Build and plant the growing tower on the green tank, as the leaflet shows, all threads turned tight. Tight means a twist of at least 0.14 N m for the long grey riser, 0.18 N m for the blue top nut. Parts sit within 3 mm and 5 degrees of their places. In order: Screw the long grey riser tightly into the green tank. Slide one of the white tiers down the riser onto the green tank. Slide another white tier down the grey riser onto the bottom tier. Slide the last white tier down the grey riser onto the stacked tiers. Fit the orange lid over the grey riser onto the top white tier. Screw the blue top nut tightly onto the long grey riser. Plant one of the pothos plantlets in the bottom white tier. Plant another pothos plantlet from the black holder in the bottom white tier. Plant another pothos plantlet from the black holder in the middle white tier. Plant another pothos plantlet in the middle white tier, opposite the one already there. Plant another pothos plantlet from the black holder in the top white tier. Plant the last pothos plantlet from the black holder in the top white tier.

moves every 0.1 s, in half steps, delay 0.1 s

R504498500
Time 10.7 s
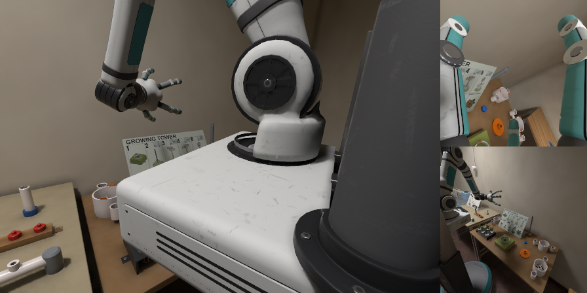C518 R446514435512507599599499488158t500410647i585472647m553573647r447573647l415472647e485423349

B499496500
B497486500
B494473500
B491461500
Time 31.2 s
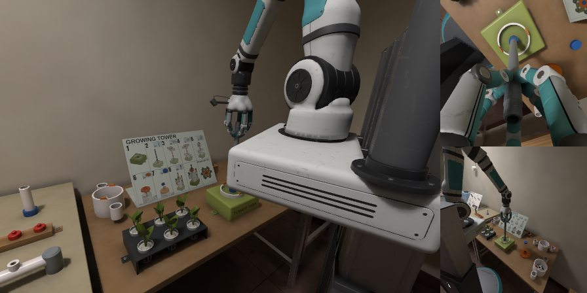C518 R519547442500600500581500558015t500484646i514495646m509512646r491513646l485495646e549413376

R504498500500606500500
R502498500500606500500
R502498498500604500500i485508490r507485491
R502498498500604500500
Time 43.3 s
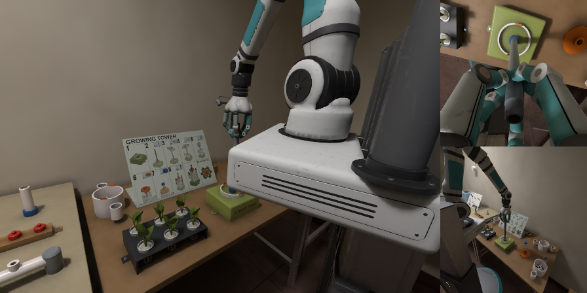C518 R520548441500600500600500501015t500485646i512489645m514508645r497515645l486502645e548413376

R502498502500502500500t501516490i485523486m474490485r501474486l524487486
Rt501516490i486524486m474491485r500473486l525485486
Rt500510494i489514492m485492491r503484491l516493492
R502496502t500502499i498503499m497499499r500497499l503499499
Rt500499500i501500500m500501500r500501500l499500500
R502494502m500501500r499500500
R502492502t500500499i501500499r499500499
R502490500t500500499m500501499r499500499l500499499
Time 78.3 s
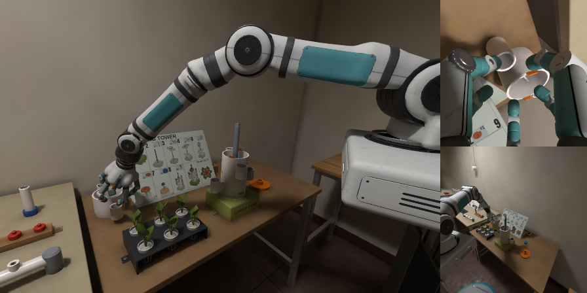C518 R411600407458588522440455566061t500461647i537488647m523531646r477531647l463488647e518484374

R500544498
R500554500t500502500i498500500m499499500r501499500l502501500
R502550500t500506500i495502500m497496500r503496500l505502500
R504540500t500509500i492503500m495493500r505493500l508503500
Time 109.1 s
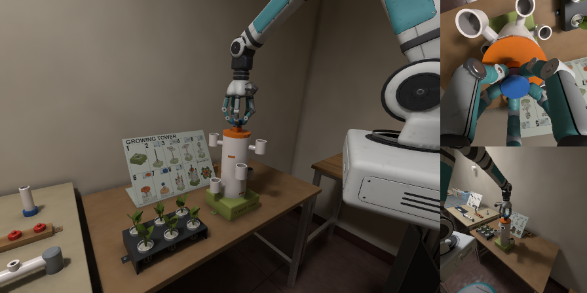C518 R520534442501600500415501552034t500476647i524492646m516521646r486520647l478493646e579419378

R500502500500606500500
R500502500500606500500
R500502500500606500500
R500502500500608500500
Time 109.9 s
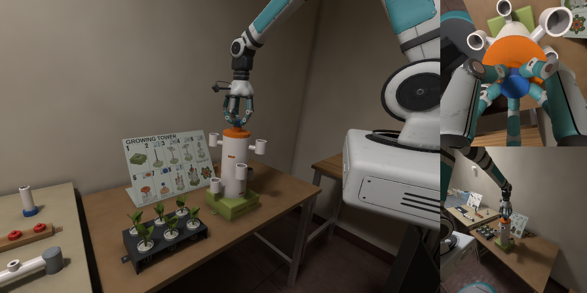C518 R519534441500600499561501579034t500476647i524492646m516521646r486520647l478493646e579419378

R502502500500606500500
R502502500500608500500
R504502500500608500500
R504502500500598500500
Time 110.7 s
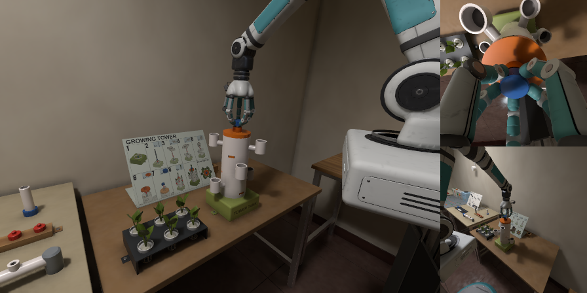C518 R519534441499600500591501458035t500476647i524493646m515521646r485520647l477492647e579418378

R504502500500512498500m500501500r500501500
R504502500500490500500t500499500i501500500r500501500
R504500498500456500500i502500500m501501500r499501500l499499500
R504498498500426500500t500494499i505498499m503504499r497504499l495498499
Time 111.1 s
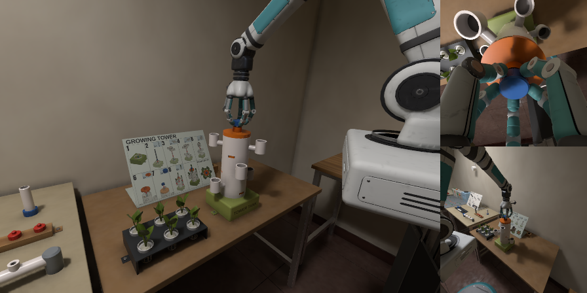C518 R519535442500600500586500449039t500474647i526492647m516523647r484522647l475492647e579419378

R502498500500406500500t500494499i505498500m503504500r497504499l494498499
R502498500500398502500t500496500i503498500m502502500r498503499
R502498500500394502500i501499500l498500500
R502498500500394500500
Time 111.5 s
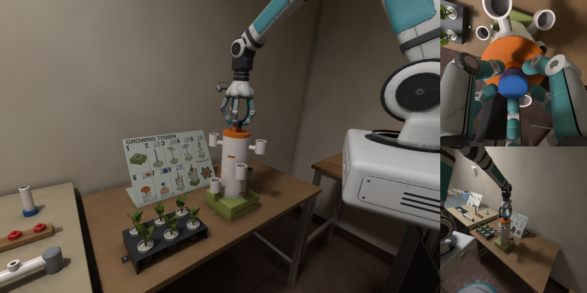C518 R519535441500600500599500512048t500468646i530490646m519526646r481525646l470490646e579419378

R502498500500394500500
R502498498500394500500
R502498498500392500500
R502498500500392500500
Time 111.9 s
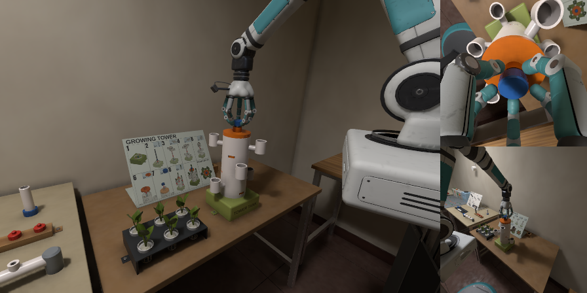C518 R519535441500600500561500579048t500468647i530490646m519526646r481526646l470490646e579419378

R502500500500394500500
R502500500500394500500
R502498498500394500500
R502498498500394500500
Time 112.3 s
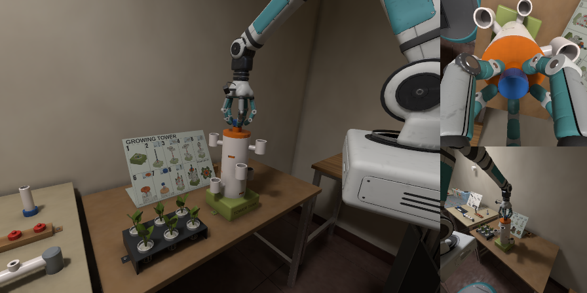C518 R519535442500600500485500599048t500468647i530490646m519526646r481526646l470490646e579419378

R502498498500394500500
R502500500500394500500
R502498500500394500500
R502498500500394500500
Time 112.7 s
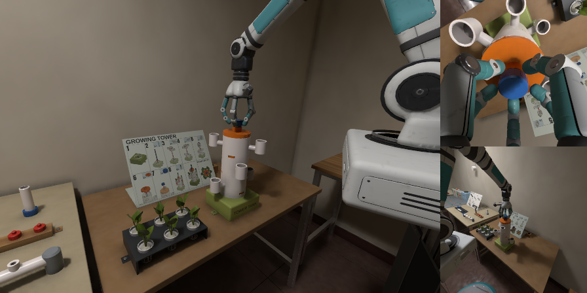C518 R519535441500600500419500559048t500468647i530490646m519526646r481526646l470490646e579419378

R504498500500394500500
R504500500500394500500
R502498498500394500500
R502498498500394500500
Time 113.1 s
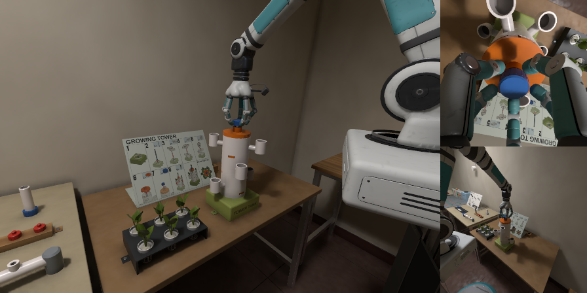C518 R519535442500600500400500493048t500468647i530490646m519526646r481526646l470490646e579419378

R502498500500392500500
R502498500500392500500
R502498500500394500500
R502498498500394500500
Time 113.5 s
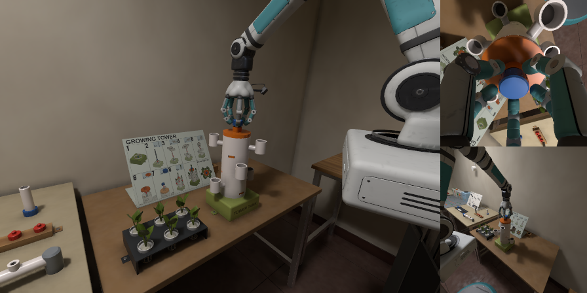C518 R519535442500600500444500417048t500468647i530490646m519526646r481526646l470490646e579419378

R502498498500394500500
R502500498500398500500t500503500i499501500m499498500r501499500l501501500
R504500500500412500500t500506500i495502500m497495500r503496500l505502500
R504498500500434500500t500509500i492503500m495493500r505493500l508503500
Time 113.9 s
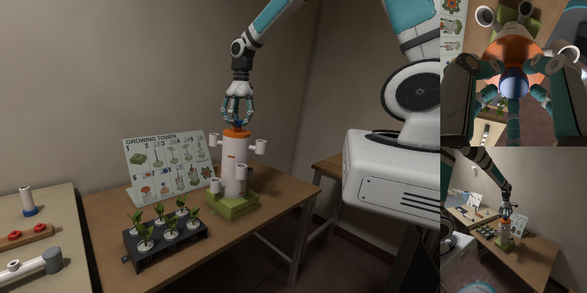C518 R519535441500600500510500400048t500468647i530490646m519526646r481526646l470490646e579419378

R502498500500464502500t500511500i490503500m493491500r506491500l510503500
Rt500501500i495501500m497496500r503496500l505501500
Rt500504497i497501498m497496497r503497497l504501497
Rt500508494i492502494m494491493r506492494l509503494
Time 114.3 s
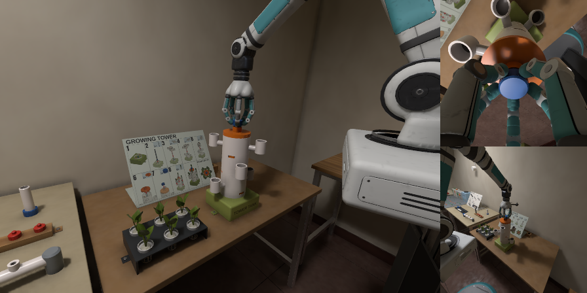C518 R519534442500600500548500412036t500475648i524492647m515521648r484521648l475492648e579418378

R502500498500510500500t500511494i489503493m492490492r508490493l512504493
R502498498500534500500t500510495r507491494l511504494
R502496498500562500500t500509496
R502496498500586500500t500507497i494503497m494493496r504493496l508502496
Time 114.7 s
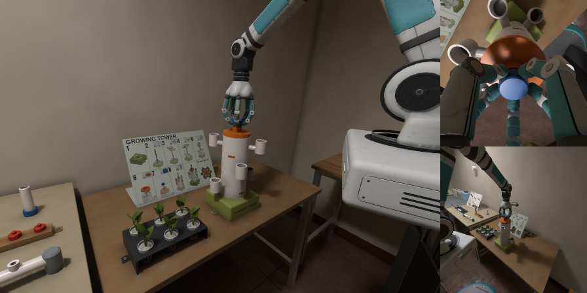C518 R519535441500600500538500408035t500475646i523492645m516520646r485521646l476493646e579419378

R502496498500600500500
R502496500500604500500t500508497i492504497m492492496r505492496l510502496
R502496500500604500500t500509496i490504496m491491495r506491495l511502495
R502496498500604500500
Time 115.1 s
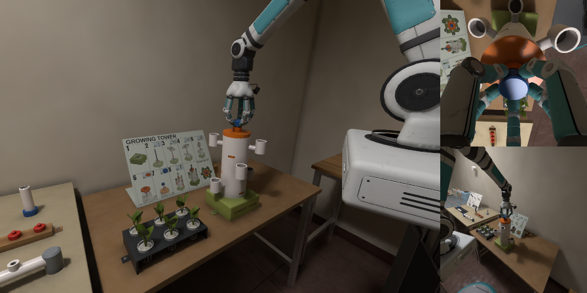C518 R519535442500600500469500405035t500475646i524492645m516520646r485521645l476493646e579419378

R502498498500604500500
R502498500500606500500
R502496500500606500500
R502496500500604500500
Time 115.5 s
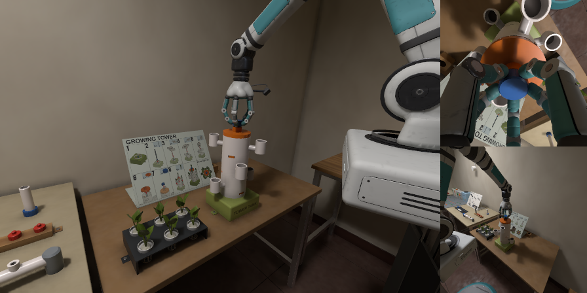C518 R520535441500600500411500454035t500475646i523492646m515520646r485521645l476492646e579419378

R502498500500604500500
R502498500500606500500
R502496500500606500500
R502496500500604500500
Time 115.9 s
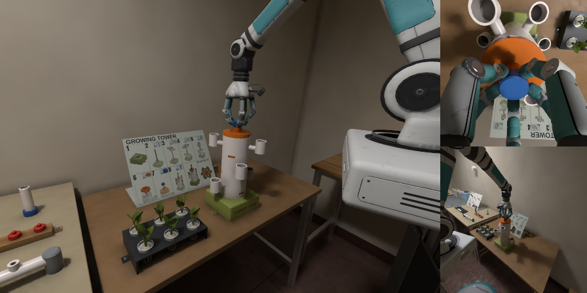C518 R519535441501600500402501521035t500475646i523492646m515520646r485521645l476492646e578419378

R502498500500604500500
R502498500500604500500
R502496500502606500500
R502496500502606500500
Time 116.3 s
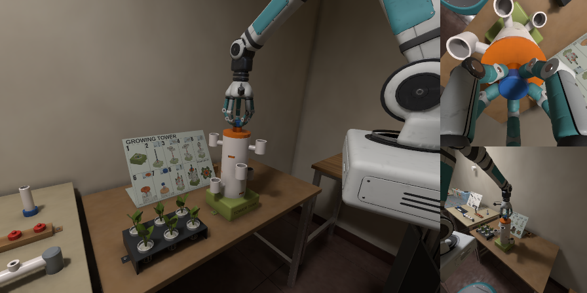C518 R519535441501600499454501589035t500475646i523492646m515520646r485521645l476492646e578419379

R502498500500604500500
R504498500500604502500
R504496500500604500500
R502496498500606500500
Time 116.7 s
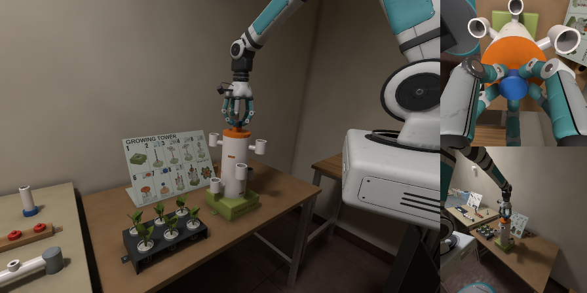C518 R519535441500600499530501595035t500475646i523492646m515520646r485521645l476492646e579419378

R502498500500606500500
R504496500500604500500
R504496498500604500500
R502498498500604500500
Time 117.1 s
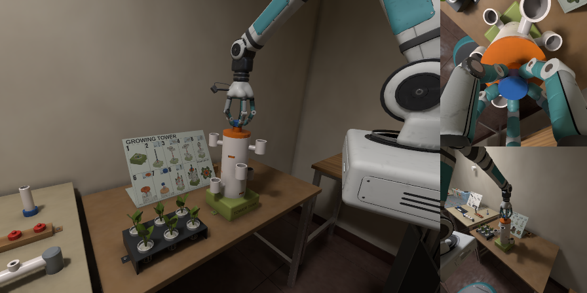C518 R519535442500600499584501554035t500475646i523492646m515520646r485521645l476492646e579419378

R502498498500604500500
R502496498500594500500
R502496498500578500500t500508496i492503496m493492495r505492496l509502496
R502496500500552500500t500503498i497501498m497497498r502497498l504501498
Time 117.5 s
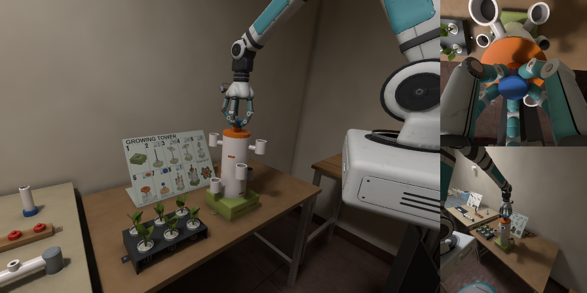C518 R519536441499600500598501480035t500475646i523492646m515520646r485521645l476492646e579419378

R502496498500528500500t500499500i501500500m500501500r500501500l499500500
R502496498500516500500
R502498498500508500500t500499500m500501500r499500500
R502498500500482500500i501500500m500501500r499500500l499499500
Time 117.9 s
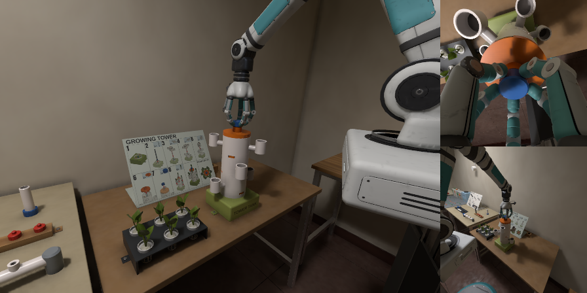C518 R519535441499600500585501448038t500473647i525492646m516521646r484522646l474492646e579419378

R502498500500450500500t500498500i502499500m501502500r498502500l498499500
R502498498500422500500t500497500i503499500m502502500r498503500l497499500
R502500498500404500500l498499500
R502500500500396500500t500498500
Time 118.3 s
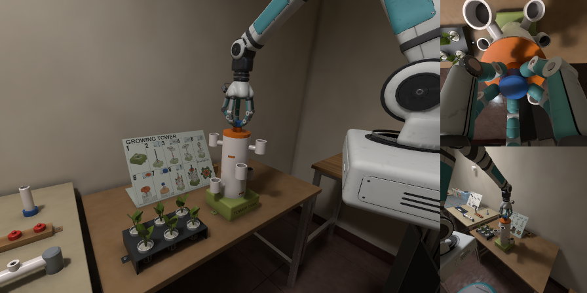C518 R519535441500600500597500478042t500471647i527491646m517523646r482523646l473491646e579419378

R502498500500394500500i502499500m501501500l499499500
R504498500500392500500t500499500m500501500
R504498500500392500500m500501500r500501501l499500501
R502498500500394500500t500499500m500501500
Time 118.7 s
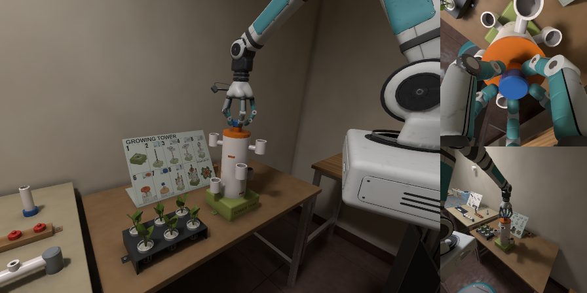C518 R519535441500600500584500554045t500469647i529491646m518524647r481525646l471490646e579419378

R502498498500394500500l499500500
R502498498500394500500
R502498500500394500500
R502498500500394500500
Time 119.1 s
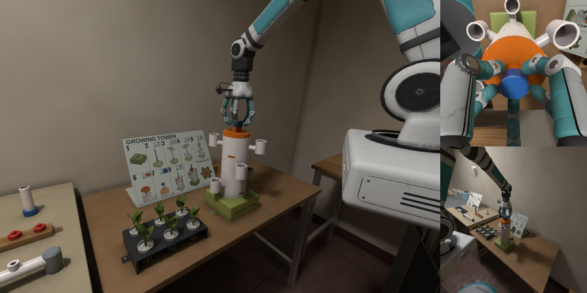C518 R519535441500600500530500595047t500469647i529490646m518525647r481526647l471490647e579419378

R502500500498394500500
R502500498498394500500
R502498500500394500500
R502498498500394500500
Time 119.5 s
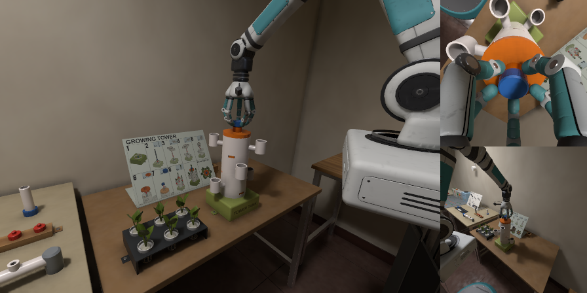C518 R519535441500600499444501583047t500469647i529490646m518525647r481526647l470490646e578419379

R502498498500394500500
R502498500500392500500
R504498500500392500500
R504498500500394500500
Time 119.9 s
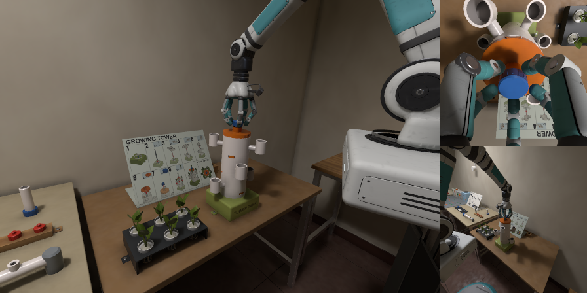C518 R519535441501600500402501518047t500469647i529490646m518525647r481526647l470490646e578419378

R502498500500394500500
R502498498500394500500
R502500498500394500500
R502498500500394500500
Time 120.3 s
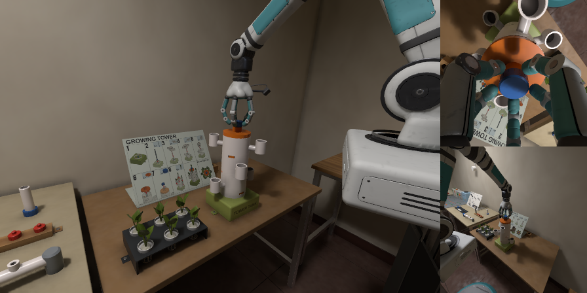C518 R519535441501600500419501442047t500469647i529490646m518525647r481526647l470490646e578419378

R502498500500394500500
R502498500500394502500
R502498498500394502500
R504498498500400500500t500503500i498501501m498498500r502497500l502501501
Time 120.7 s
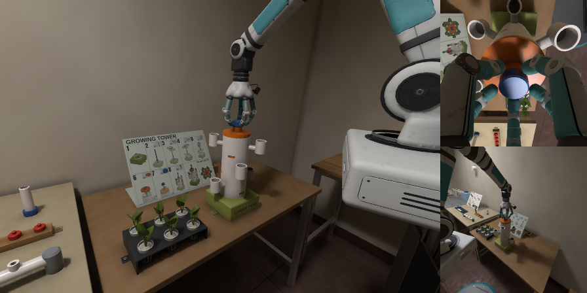C518 R519535441500600501475501403047t500469647i529490646m518525647r481526647l470490646e579419378

R502498498500414500500t500507500i495502501m496495500r504494500l505502501
R502500500500438500500t500510500i492503500m494492500r506492500l509503500
R502500500500470500500t500511500i490503500m494491500r507491500l511503500
Rt500499500i494502500m500500499r501499500l506502500
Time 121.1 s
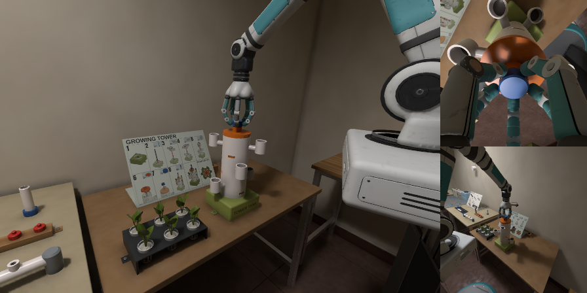C518 R519535441500600500546500411037t500474647i526492647m516522647r484521647l474492647e579419378

Rt500504497i495501497m496494496r504495496l505501497
Rt500508495i490503494m493490493r507490493l510503493
R502500500500514500500t500513494i485505491m490485492r511486491l516505491
R502498500500542500500t500514493i482506490m488484490r512484490l518506490
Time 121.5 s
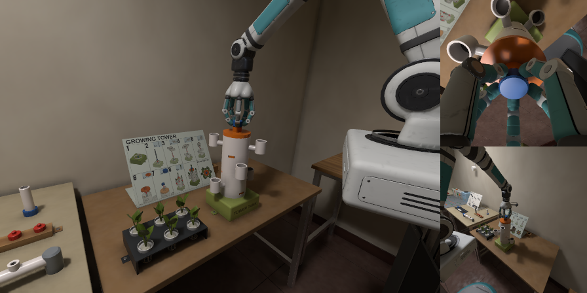C518 R519535441500600500549500413035t500475647i524492647m515521647r485520647l476492647e579419378

R502498498500568500500
R502498498500588500500
R502498498500600500500l518504491
R502498498500606500500
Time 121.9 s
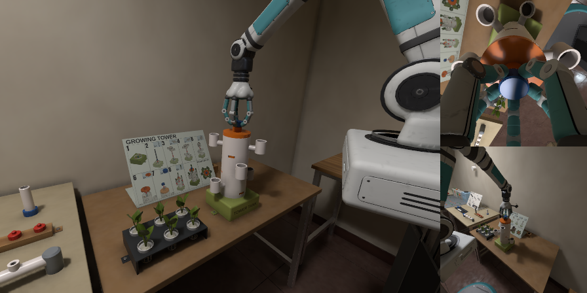C518 R519536441500600500514500401034t500476646i523492646m515521646r485520647l476493647e578419378

R502498498500606500500
R502498500500604500500
R502498500500604500500
R502498498500606500500
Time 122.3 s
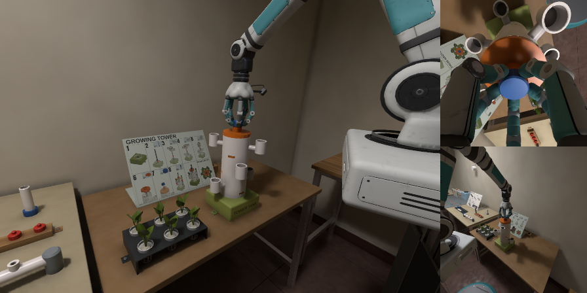C518 R519536441500600500433500426034t500476646i523492646m515521646r485520647l476493647e578419378

R502498498500606500500
R502498500500604500500
R502498500500604500500
R502498500500606500500i483507491
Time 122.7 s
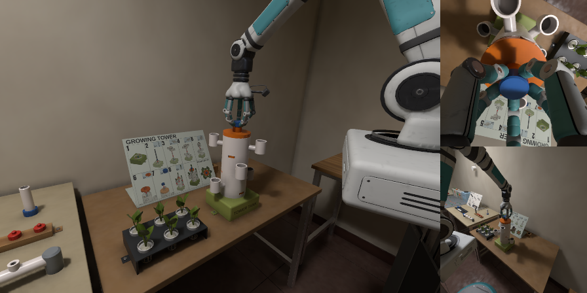C518 R519536441500600500400500495034t500476646i523492646m515521646r485520647l476493647e578419378

R502498500500606500500
R502498500500604500500
R502498500500604500500
R502498500500606500500
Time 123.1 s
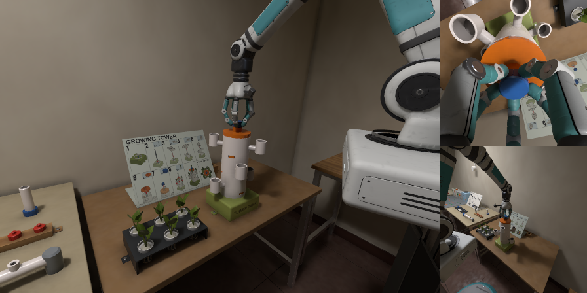C518 R519536441500600500426501567034t500476646i523492646m515521646r485520647l476493647e578419379

R502498500500606500500
R502498500500604500500
R502498500500604500500
R502498500502606500500i483508491m487485491l519503491
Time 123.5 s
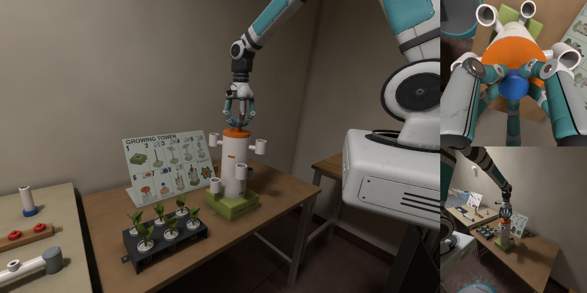C518 R519536441500600499495501600034t500475646i523492646m515521646r485520647l476493647e578419379

R502498498502606500500
R502498498500604500500
R504498500500604502500
R504498500500604502500
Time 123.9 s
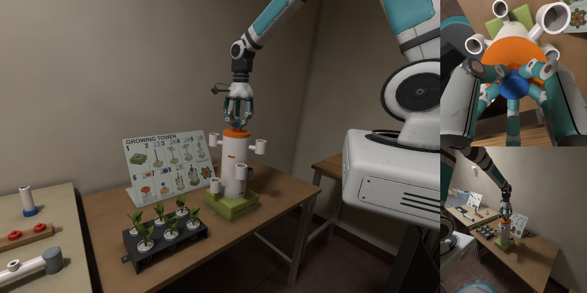C518 R519536441500600500560500580034t500476646i523493646m514521647r485520647l476492647e578419379

R502498498500606500500
R502498500500606500500
R502498500500602500500
R502498498500590500500i483506491m488485491l518505490
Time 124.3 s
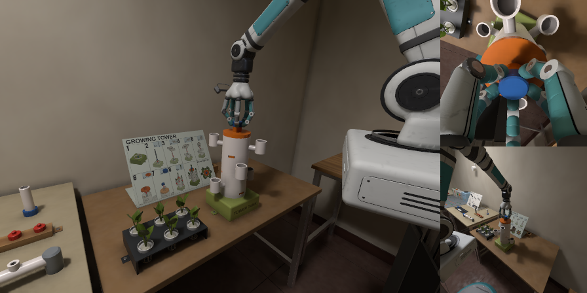C518 R519536441500600500599500514034t500475646i523493646m514521647r485520647l476492647e578419379

R502498498500572500500t500510496i487505494m491488494r510488493l514504493
R502496498500548500500t500503499i496502498m497496498r503496498l505501498
R502496500500526500500t500499500i500501500m499500500r499500500l500499500
R502498500500514500500i501500500m500501500r499500500l499499500
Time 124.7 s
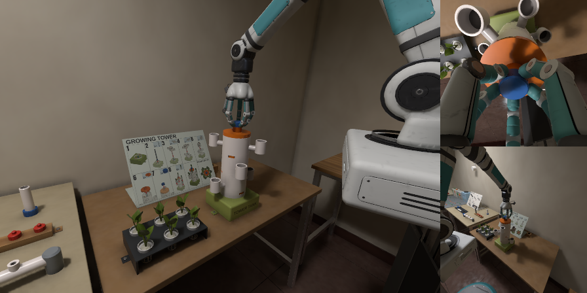C518 R519536441500600500588500452035t500475647i524492647m515521647r485520647l476493647e578419378

R502498498500504500500t500499500r499500500
R502498498500478500500i501500499m500501499r500500499l500499499
R502498498500448500500t500497499i503500499m501502499r498502499l498499499
R502498500500420500500t500495499i505498499m503504499r497505499l495499500
